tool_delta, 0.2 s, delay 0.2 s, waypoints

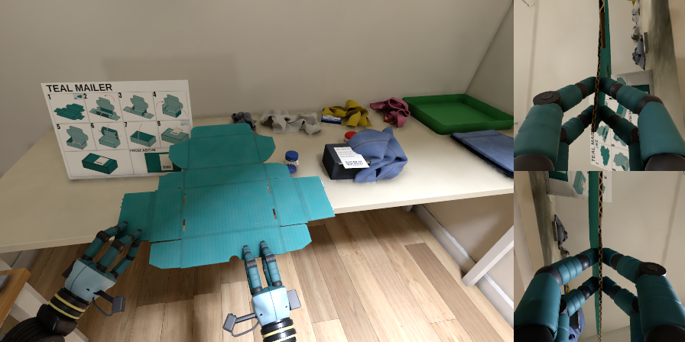R -3 456 312, -27 -28 92, 3 -96 -28, 0, tips 19 -6 130, 19 6 130, -19 6 130, -19 -6 130. L -267 433 340, 45 -23 86, -7 96 29, 0, tips 19 5 130, 19 -6 131, -19 -7 131, -19 5 130. Base. Head -9 38. Camera 1323, 0 62 79, 100 0 0

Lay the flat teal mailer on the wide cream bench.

R559393470502500500500t500526483i500459462m500459461r500540463 L481598438505500509500t500474483i500542458m500542461r500461465 B500501500
